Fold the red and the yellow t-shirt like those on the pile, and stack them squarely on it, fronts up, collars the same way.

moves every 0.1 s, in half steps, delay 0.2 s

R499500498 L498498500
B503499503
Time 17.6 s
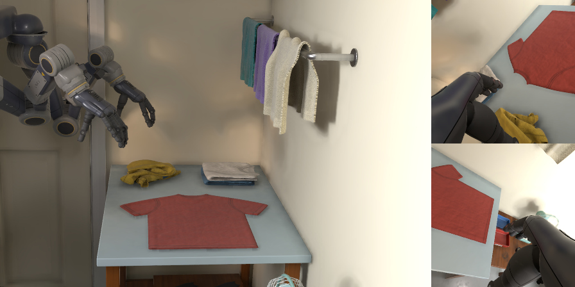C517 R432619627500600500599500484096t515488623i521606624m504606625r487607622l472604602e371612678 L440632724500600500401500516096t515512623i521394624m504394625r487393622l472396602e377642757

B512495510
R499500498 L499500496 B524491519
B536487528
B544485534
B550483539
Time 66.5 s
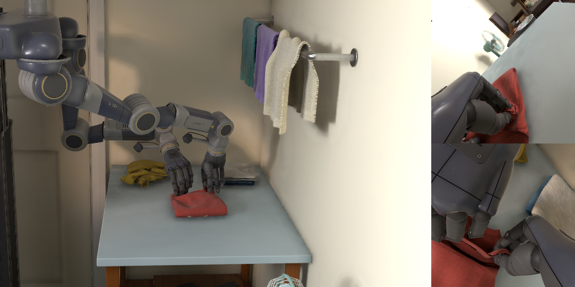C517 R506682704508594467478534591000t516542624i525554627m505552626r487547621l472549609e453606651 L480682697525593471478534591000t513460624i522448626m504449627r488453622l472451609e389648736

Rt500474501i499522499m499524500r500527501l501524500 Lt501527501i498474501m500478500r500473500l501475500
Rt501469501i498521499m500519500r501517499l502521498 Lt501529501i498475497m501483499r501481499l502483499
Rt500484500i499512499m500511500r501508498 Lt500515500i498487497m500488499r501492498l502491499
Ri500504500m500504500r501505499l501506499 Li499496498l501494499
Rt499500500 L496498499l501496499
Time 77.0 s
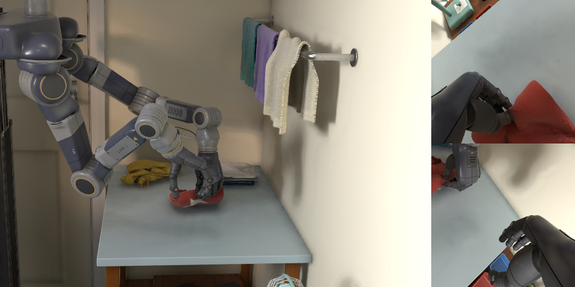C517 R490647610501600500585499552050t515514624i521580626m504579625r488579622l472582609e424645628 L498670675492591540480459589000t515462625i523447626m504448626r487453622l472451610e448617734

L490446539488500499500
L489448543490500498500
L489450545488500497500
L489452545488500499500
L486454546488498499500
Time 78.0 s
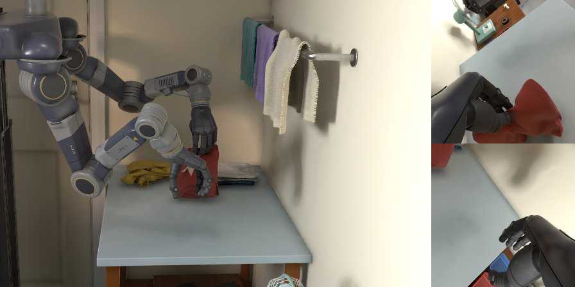C517 R490647610500600500585499552050t515514624i521580626m504579625r488579622l472582609e424645628 L494645698497598518476482595000t515462625i523447626m504448626r487453622l472451610e435617754

L491466535488484497500
L496472524492478498500
L499474520494474499500
L499474518493474496500
L500474515493476496500
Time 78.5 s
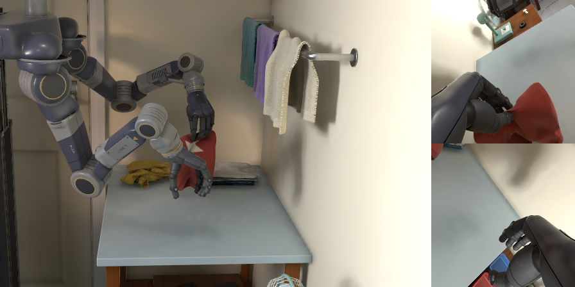C517 R490647610500600500586499552050t515514624i521580626m504579625r488579622l472582609e424645628 L492635708498600506459494591000t515462625i523447626m504448626r487453622l472451610e425619761

L501474513495476497500
L502480509497480497500
L501486502496486499500
L500492500
hold
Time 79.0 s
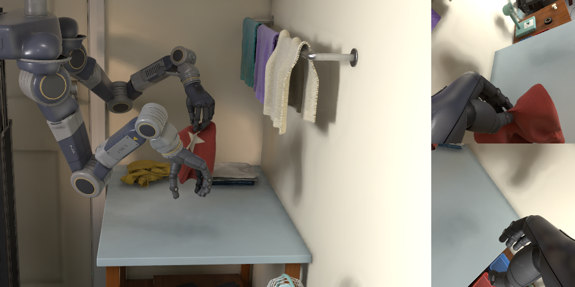C517 R490647610501600500585499552050t515514624i521580626m504579625r488579622l472582609e424645628 L493630711500600501442499582000t515462625i523447626m504448626r487453622l472451610e422620762

hold
hold
hold
hold
hold
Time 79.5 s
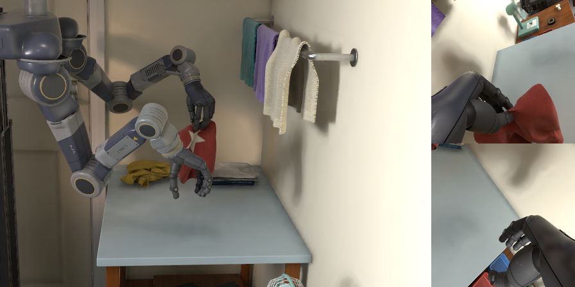C517 R490647610501600500585499552050t515514624i521580626m504579625r488579622l472582609e424645628 L493629711500600500441500581000t515462625i523447626m504448626r487453622l472451610e422620762

hold
hold
hold
hold
hold
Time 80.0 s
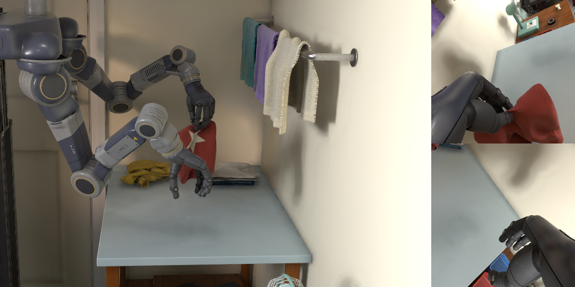C517 R490647610500600500585499552050t515514624i521580626m504579625r488579622l472582609e424645628 L493629711500600500441500581000t515462625i523447626m504448626r487453622l472451610e422620762

hold
hold
hold
hold
hold
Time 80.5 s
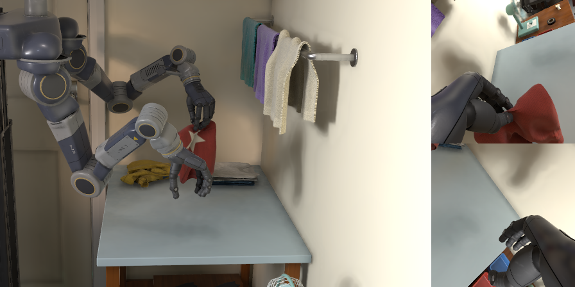C517 R490647610501600500586499552050t515514624i521580626m504579625r488579622l472582609e424645628 L493629711500600500441500581000t515462625i523447626m504448626r487453622l472451610e422620762

hold
hold
hold
hold
hold
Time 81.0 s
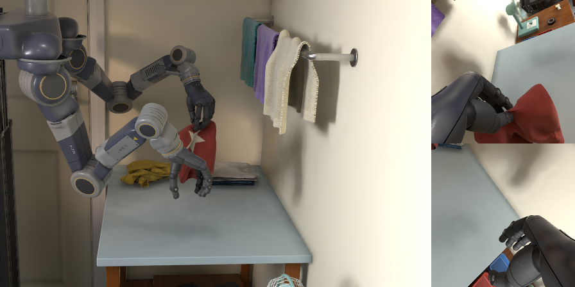C517 R490647610501600500585499552050t515514624i521580626m504579625r488579622l472582609e424645628 L493629711500600500441500581000t515462625i523447626m504448626r487453622l472451610e422620762

hold
hold
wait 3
R497500505 L504498501499494498500
R497500514500498498500 L511496505497488495500
R495498521503496495500 L515496512496482493500
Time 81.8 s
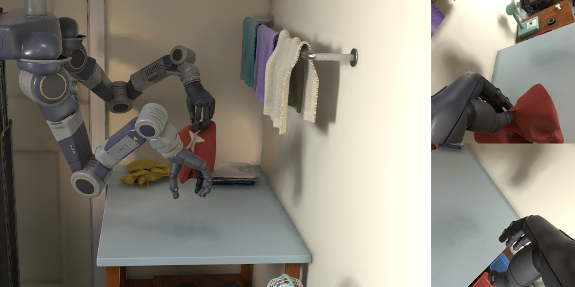C517 R490647611500600500586499552050t515514624i521580626m504579625r488579622l472582609e423646628 L493629711501600500440501580000t515462625i523447626m504448626r487453622l472451610e422620762

R493498529504494493500 L521496516494478492500
R492498531504494493500 L524494519494476492500
R494500532505494495500 L526494521494476492500e491504502
R494500532505494495500 L525496523494476492500
R494500532504494493500 L527498525494476492500
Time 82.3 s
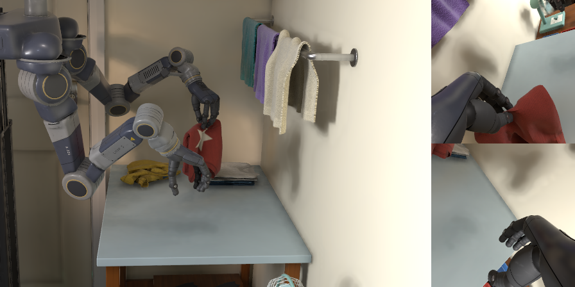C517 R489647618505600503583494556050t515514624i521580626m504579625r488579622l472582609e418647627 L499629715507600495427508568000t515462625i523447626m504448626r487453622l472451610e420623761

R494500532504494493500 L527496525494476492500
R494500533505494495500e476504496 L526496527494476492500
R494500533505496495500e476504496 L528498530496476493500
R494500533506496493500 L529500532498476493500
R492500531506494493500 L530498537498478491500m501511494
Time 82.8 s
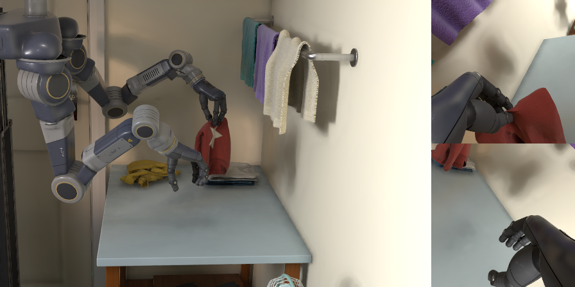C517 R488647629511599508579486560050t515514624i521580626m504579625r488579622l472582609e409650625 L508628724516598492413518546000t515462625i523447626m504448626r487453622l472451610e417625761

R494500532505494495500 L529498538498478491500
R494502532503496495500 L528498542500478494500
R494502532503494495500 L528498542500480494500
R495502530505494495500 L529498540498480493500
R495504530505496495500 L527498538498480493500
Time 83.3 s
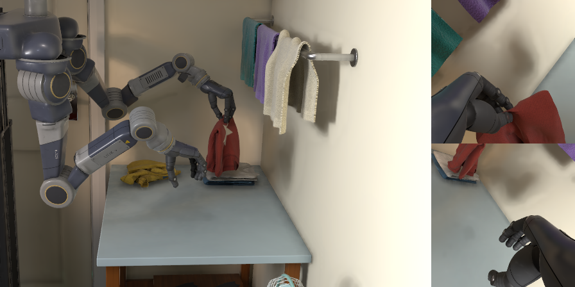C517 R487647638516598513575480563050t515514624i521580626m504579625r488579622l472582609e403651620 L518628736524597494407524527000t515462625i523447626m502448626r487453622l472451610e417626760

R492502531506496493500 L527498538500478492500
R492502533506494493500 L530498537500478492500e506496501
R493502535505494495500 L530498535498480493500
R494504540505494495500 L533498533500482494500
R493504544506494493500 L535500532500484494500
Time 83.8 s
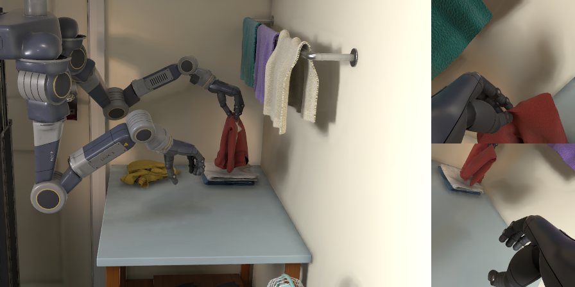C517 R486648648520596519570473566050t515514624i521580626m504579625r488579622l472582609e399652613 L527628747531595497405531508000t515462625i523447626m502448626r487453622l472451610e419625760

R491502543506494493500 L538502530501486494500
R493502546506492493500 L538504530502484492500
R492504548508492494500 L535504525500484492500
R493504537505494495500 L527504517500488494500
R494502525503496497500 L518502509501492496500
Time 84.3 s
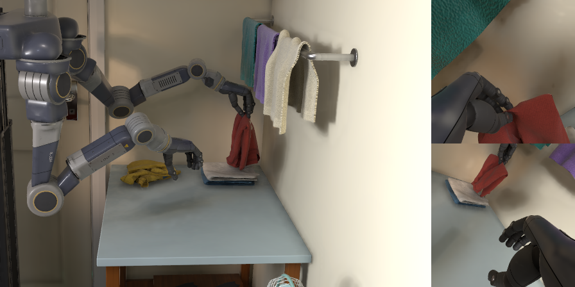C517 R485649660523594524565466568050t515514624i521580626m504579625r488579622l472582609e397653609 L537629755536593502407536495000t515462625i523447626m502448626r487453622l472451610e423624759

R497500512503498497500 L508500502
L500498498500498498500
hold
hold
hold
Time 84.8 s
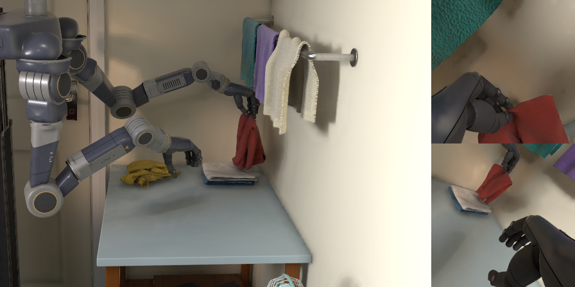C517 R484650665525593527562463569050t515514624i521580626m504579625r488579622l472582609e396653606 L540630757538593504408538490000t515462625i523447626m502448626r487453622l472451610e425623757

hold
hold
L499496498
hold
hold
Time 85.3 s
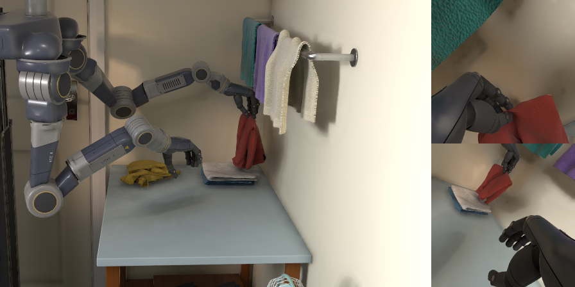C517 R484650665525593527562463569050t515514624i521580626m504579625r488579622l472582609e396653606 L540630757538592504408538490000t515462625i523447626m502448626r487453622l472451610e425623757

hold
hold
hold
hold
hold
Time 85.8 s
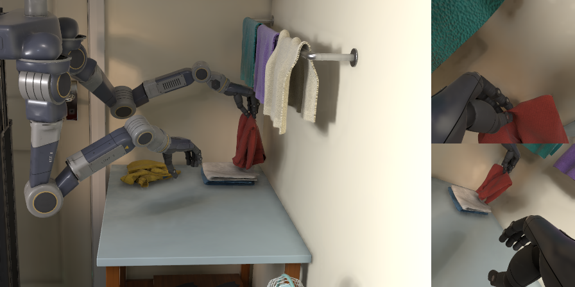C517 R484650665525593527562463569050t515514624i521580626m504579625r488579622l472582609e396653606 L540630757538593504408538490000t515462625i523447626m502448626r487453622l472451610e425623757

hold
hold
hold
hold
hold
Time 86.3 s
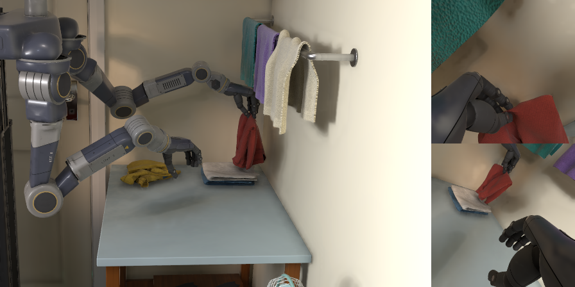C517 R484650665525593527562463569050t515514624i521580626m504579625r488579622l472582609e396653606 L540630757538592504408538490000t515462625i523447626m502448626r487453622l472451610e425623757

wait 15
L505498497500500498500
L511498497501500496500
L517500496502500492500
L524502496503500488500
L526506496501500488500
L523508498502500486500
L519516499502498486500
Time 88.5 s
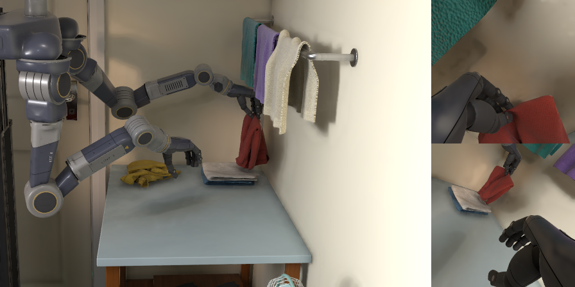C517 R484650665525593527562463569050t515514624i521580626m504579625r488579622l472582609e396653606 L545630757543590505410543491000t515462625i523447626m502448626r487453622l472451610e427624756

L513522497501498488500
L501522496500500492500
L488520497501500494500
L476514496501500494500e475518500
L470508495
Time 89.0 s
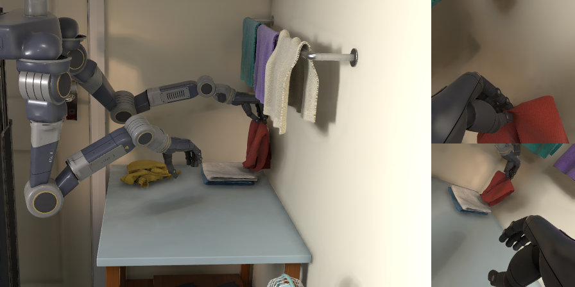C517 R484650665525593527562463569050t515514624i521580626m504579625r488579622l472582609e396653606 L550636756552585506416553490000t515462625i523447626m502448626r487453622l472451610e425628752

L468506496500500498500
L468506496500500498500
L468502496501500496500
L466500495
L466500495500500498500
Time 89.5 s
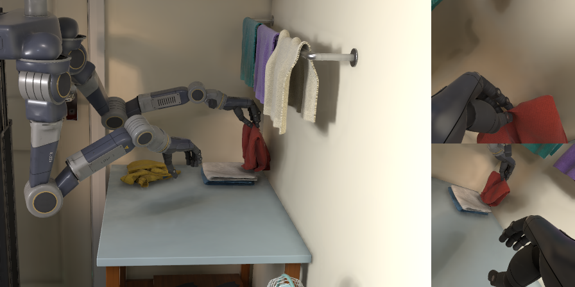C517 R484650665525593527562463569050t515514624i521580626m504579625r488579622l472582609e396653606 L542638756555583506417556491000t515462625i523447626m502448626r487453622l472451610e416634751

L468502498499500498500
L468504498499500496500
L468504496
L470504496500500498500
L470506496500500498500
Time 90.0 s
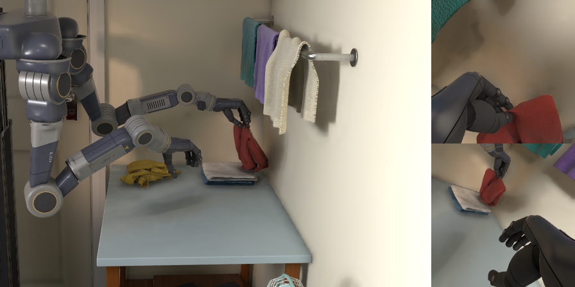C517 R484650665525593527562463569050t515514624i521580626m504579625r488579622l472582609e396653606 L534639755558581506419558491000t515462625i523447626m502448626r487453622l472451610e410639749

L468508496501500496500
L470508496
L476508498
L484504498500500498500
L490502498
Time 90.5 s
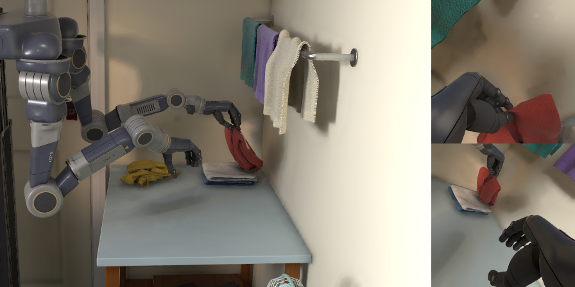C517 R484650665525593527562463569050t515514624i521580626m504579625r488579622l472582609e396653606 L526642755560580507421560491000t515462625i523447626m502448626r487453622l472451610e401644744

hold
hold
hold
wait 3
L492502498
L484508496
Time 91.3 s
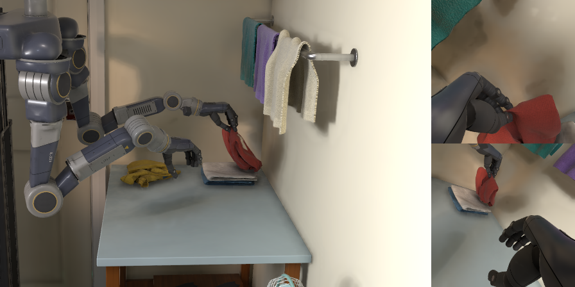C517 R484650665525593527562463569050t515514624i521580626m504579625r488579622l472582609e396653606 L524643755560580507421561491000t515462625i523447626m502448626r487453622l472451610e400644743

L476514496
L470520496
L468522496
L470524496
L474526496
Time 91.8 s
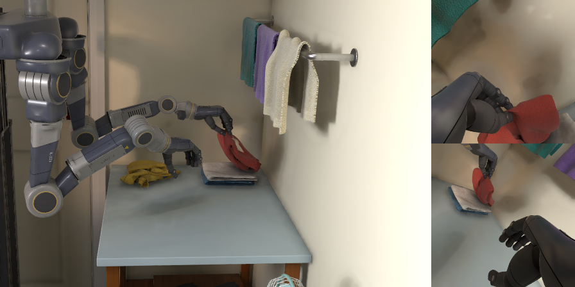C517 R484650665525593527562463569050t515514624i521580626m504579625r488579622l472582609e396653606 L518647754560579507421561491000t515462625i523447626m502448626r487453622l472451610e394647737

L474528496e475506483
L474530497e476506481
L476530498e481506477
L480530497e484506475
L480532497e486506476
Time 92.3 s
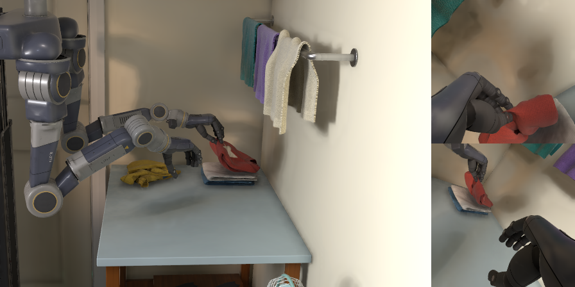C517 R484650665525593527562463569050t515514624i521580626m504579625r488579622l472582609e396653606 L512655754560579507421561491000t515462625i523447626m502448626r487453622l472451610e388649732

L482534497e487506476
L484532498e489504477
L486534497e491504479
L486536498e492504482
L488536499e494502484
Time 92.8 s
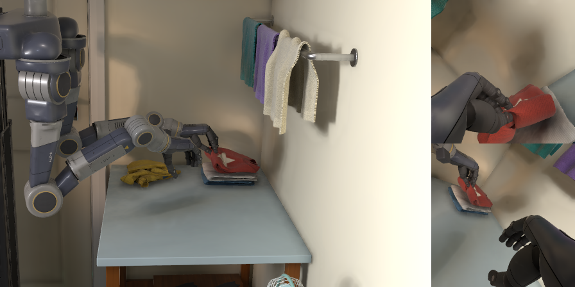C517 R484650665525593527562463569050t515514624i521580626m504579625r488579622l472582609e396653606 L507665753560579507421561491000t515462625i523447626m502448626r487453622l472451610e383651724

L490534498
L492528498
L494520499
L496510499
hold
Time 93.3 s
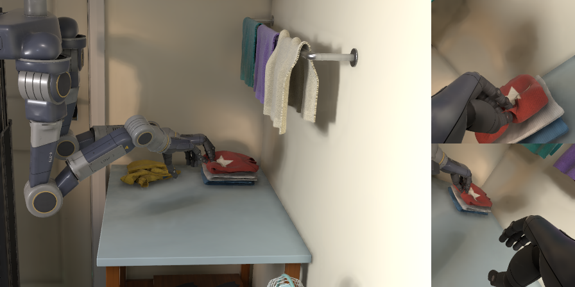C517 R484650665525593527562463569050t515514624i521580626m504579625r488579622l472582609e396653606 L505673753560579507421561491000t515462625i523447626m502448626r487453622l472451610e382652720

hold
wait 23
L497500497
L495502497e504502484
L491506496e504504476
L488508497e504502474
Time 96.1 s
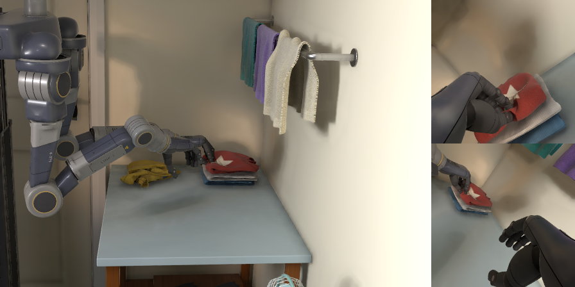C517 R484650665525593527562463569050t515514624i521580626m504579625r488579622l472582609e396653606 L505674753560579507421561491000t515462625i523447626m502449626r487453622l472451610e382652720

L488506497e504502474
L489506495e506502475
L490506498e505502481
L492508498e503500486
Le503500495
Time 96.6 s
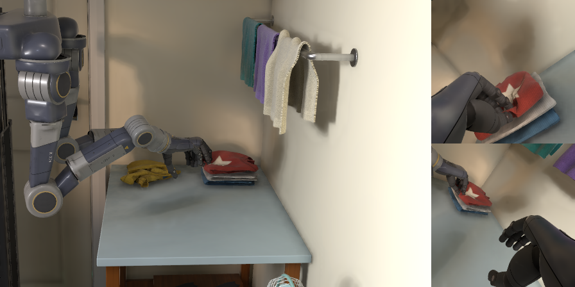C517 R484650665525593527562463569050t515514624i521580626m504579625r488579622l472582609e396653606 L502675752561579507421561491000t515461625i523447626m502448626r487453622l472451610e383653712

hold
hold
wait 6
L498502500t503475489i497512495m502504497r499494501l499495501
Lt501498498i499495499m501489500r500487501l498485501
Lt500516499i499484500m501481500r499478500l498476500
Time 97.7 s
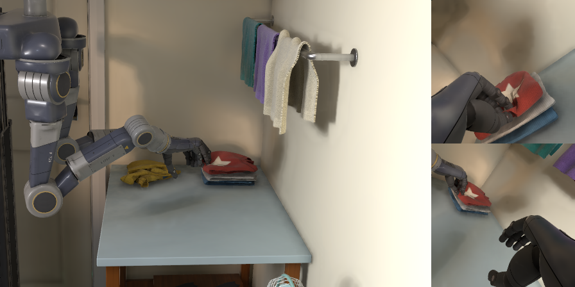C517 R484650665525593528562463569050t515514624i521580626m504579625r488579622l472582609e396653607 L502676752561579507421561491000t515461625i523447626m502448626r487453622l472451610e384653710

Lt500521500i499480499m501484500r500475500l501481500
Lt500525500i498481498m501486499r501485499l502489499
Lt500515500i499491499m500493499r501493499l502494499
Lt500503500i499498500m500497500l501496499
L499496498
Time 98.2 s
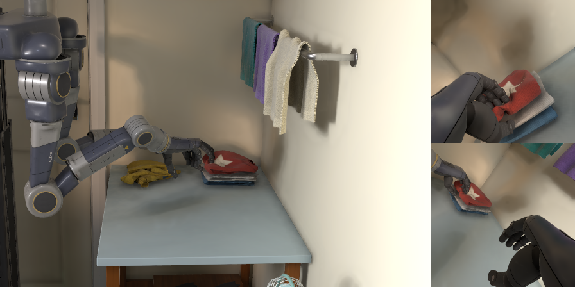C517 R484650665525593527562463569050t515514624i521580626m504579625r488579622l472582609e396653607 L502676752560579507421561491036t515479624i521427625m504429625r487426622l471427610e384653710

Lt500497500
L498494500t500498500i500501500
L498494500
L496494499
L494494499
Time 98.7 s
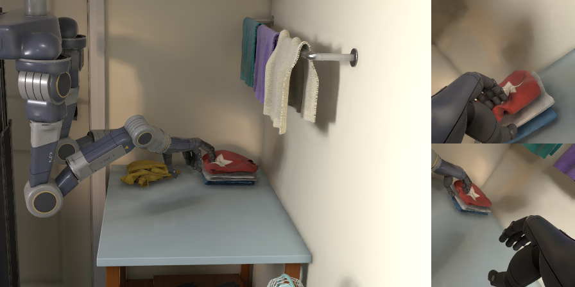C517 R484650665525593527562463569050t515514624i521580626m504579625r488579622l472582609e396653607 L502676752560579507421561491041t515481624i521425625m504426625r488425621l472423609e384653710

L492494500
L488492499
L482490497
L476486496e505498466
L470480495e501496465
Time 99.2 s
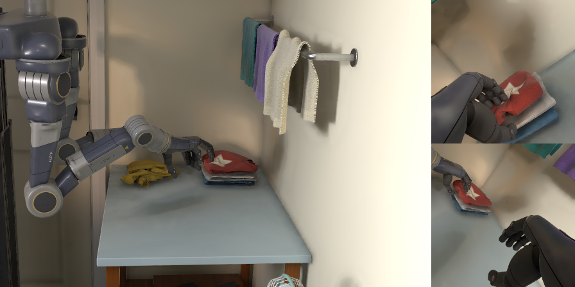C517 R484650665525593527562463569050t515514624i521580626m504579625r488579622l472582609e396653607 L500674752560579507421561491040t515481624i521426625m504426625r488425621l472423609e384653706

L463470493
L458462495
L472472497
hold
L498498501
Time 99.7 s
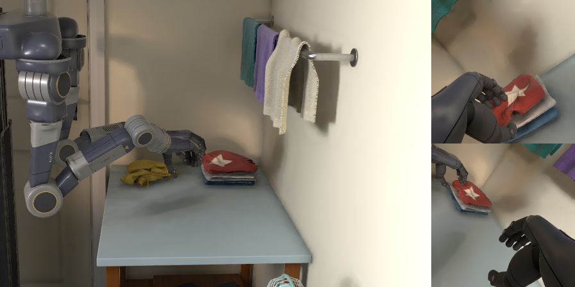C517 R484650665525593527562463569050t515514624i521580626m504579625r488579622l472582609e396653607 L492668751560579507421561491040t515481624i521426625m504426625r488425621l472423609e386651694

hold
L498496500500500502500
L493482496499498506500
L488464491499494512500
L487444484497490520500
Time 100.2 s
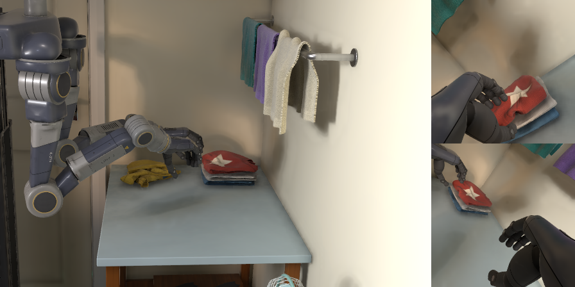C517 R484650665525593527562463569050t515514624i521580626m504579625r488579622l472582609e396653607 L490666751560580507421560491040t515481624i521426625m504426625r488425621l472423609e386651693

L491428479496486526500
L499428481494484525500
L505438481494482525500
L511448482495484521500
L514456485494486515500
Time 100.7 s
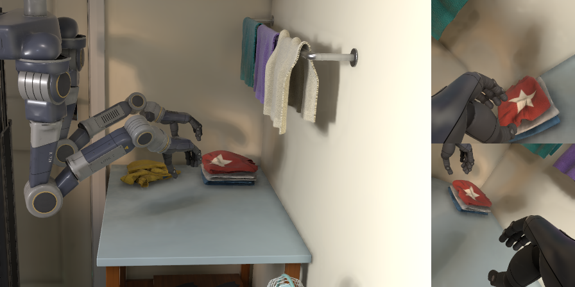C517 R484650665525593528562463569050t515514624i521580626m504579625r488579622l472582609e396653607 L488650746540591509411541479040t515481624i521426625m504426625r488425621l472423609e384653714

L513468489496490509500
L506484493
hold
hold
hold
